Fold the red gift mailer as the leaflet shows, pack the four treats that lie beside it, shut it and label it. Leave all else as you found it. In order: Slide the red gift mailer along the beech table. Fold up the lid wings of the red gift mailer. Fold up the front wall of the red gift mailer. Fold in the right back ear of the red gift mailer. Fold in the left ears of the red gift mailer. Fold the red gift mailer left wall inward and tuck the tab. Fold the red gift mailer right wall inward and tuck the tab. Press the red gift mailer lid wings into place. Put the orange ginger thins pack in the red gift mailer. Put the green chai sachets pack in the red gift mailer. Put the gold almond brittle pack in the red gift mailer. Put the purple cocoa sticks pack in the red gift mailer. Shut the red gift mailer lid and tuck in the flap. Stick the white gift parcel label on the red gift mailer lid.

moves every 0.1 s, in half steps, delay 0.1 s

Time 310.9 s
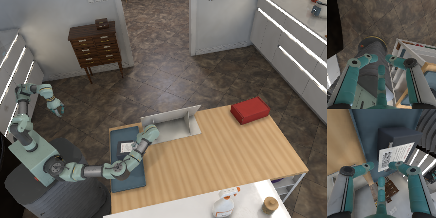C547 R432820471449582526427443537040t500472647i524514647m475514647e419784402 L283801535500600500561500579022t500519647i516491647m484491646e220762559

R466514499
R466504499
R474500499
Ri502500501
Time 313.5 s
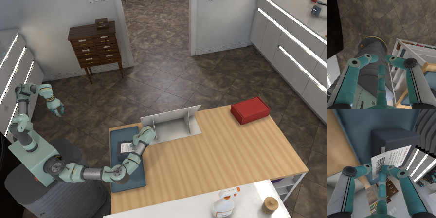C547 R426821471449582526427442537014t500475647i507505647m491507648e419786397 L283801535500600500561500579022t500519647i516491647m484491646e220762559

R500496497t500506498i493495496m507494496
Rt500511496i488492491m512491491
Rt500515494i483490488m516488487
R499500499t500512495m515489488
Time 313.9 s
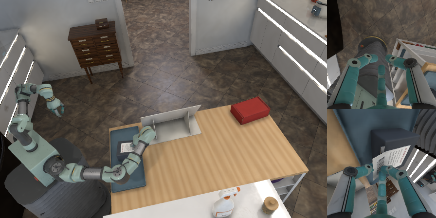C547 R426821471449582526427442537006t500480645i505503646m494505647e419786397 L283801535500600500561500579022t500519647i516491647m484491646e220762560

Rt500506497i487494491m512492491
Rt500505498i486493491m513491491
R500502500i485493490m514491490
R497488497t500506497
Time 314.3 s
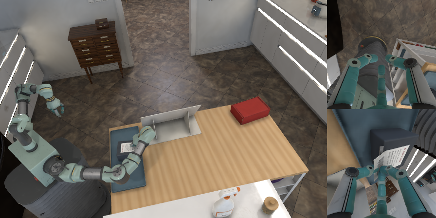C547 R426820471448582526427442537003t500484644i505501646m495504646e419786397 L283801535500600500561500579022t500519647i516491647m484491646e220762560

R494472498
R491458498t500507497i484493490m515490490
R490446499
R486436498
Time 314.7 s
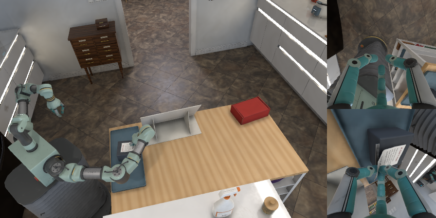C547 R426817471449582526427443537000t500486643i504498645m494501645e419785397 L283801535500600500561500579022t500519647i516491647m484491646e220763559

R480424498m516493490
R477414499
R474408499
R476406497
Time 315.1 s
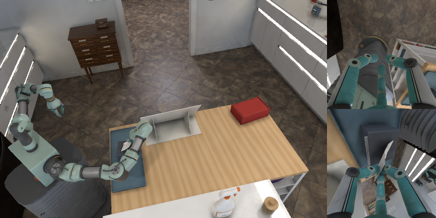C547 R423804470449582526427443537000t500486643i504498645m494501645e418780398 L283801535500600500561500579022t500519647i516491647m484491646e220762559

R476412497
R483436498
R490464499
hold
